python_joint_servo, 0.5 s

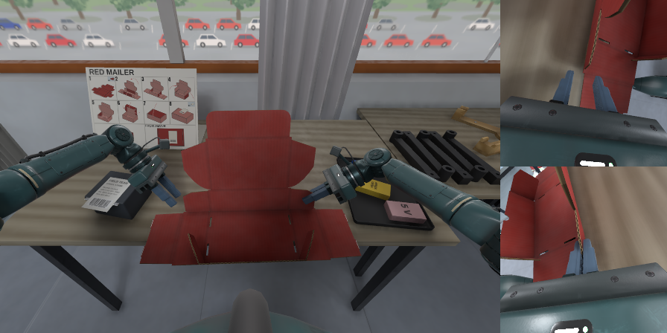R joints 55 37 -64 58 122 -75 -77, 531 -163 45, -10 82 -57, 97 -5 -24, 2. L joints 67 39 -77 58 113 -83 -71, 527 217 53, -21 -56 -80, -96 -2 27, 34. Torso joints 318. Base. Head 0 41. Camera 113 0 534, 75 0 -66, 0 -100 0
right.servo_j([0.955, 0.646, -1.109, 1.011, 2.124, -1.310, -1.346])
right.gripper.move(0.002)
left.servo_j([1.174, 0.679, -1.342, 1.018, 1.964, -1.444, -1.243])
left.gripper.move(0.034)
torso.move(0.318)
base.move(0.000, 0.000, 0.000)
head.move(0.001, 0.721)

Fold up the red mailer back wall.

right.servo_j([0.960, 0.647, -1.116, 1.019, 2.111, -1.305, -1.341])
right.gripper.move(0.000)
left.servo_j([1.164, 0.658, -1.342, 1.051, 1.945, -1.409, -1.196])
head.move(-0.002, 0.721)
